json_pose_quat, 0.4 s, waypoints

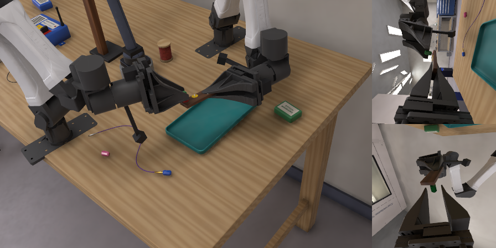R 323 -74 957, 37 93 0, -91 36 -20, 33. L 339 -14 933, -9 -100 4, 20 -6 -98, 7. Camera 902 -471 1533, -60 41 -69, 64 76 -10
{"right": {"position": [0.323, -0.074, 0.957], "rotation": [0.624, -0.453, 0.541, 0.337], "gripper": 0.033}, "left": {"position": [0.339, -0.014, 0.933], "rotation": [0.042, 0.099, 0.684, -0.721], "gripper": 0.007}}

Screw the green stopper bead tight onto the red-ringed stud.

{"right": {"position": [0.322, -0.073, 0.957], "rotation": [0.612, -0.459, 0.551, 0.333], "gripper": 0.034}, "left": {"position": [0.338, -0.014, 0.933], "rotation": [0.041, 0.100, 0.684, -0.721], "gripper": 0.000}}
